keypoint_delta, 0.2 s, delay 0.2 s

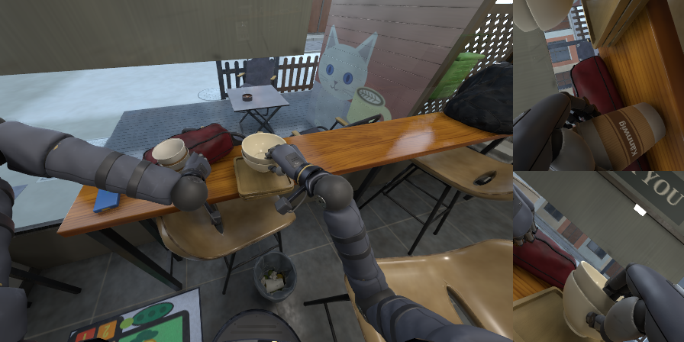R 42 359 387, -29 76 58, -42 -64 64, 2, tips 17 38 124, 18 58 125, 5 53 125, -12 55 122, -27 63 109. L -222 400 386, -74 53 42, -50 -1 -87, 76, tips 15 -1 124, 21 -91 126, 4 -93 126, -13 -92 121, -28 -91 108. Base. Head 0 45. Camera 1494, 0 71 71, 100 0 0

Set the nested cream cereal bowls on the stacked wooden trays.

R499499497498495506502501500t498529486i502482492m501493497r501496499l500498499 L500500500508499513494499487t500488501i500506500m499503500r500502500l500500500 B500500500
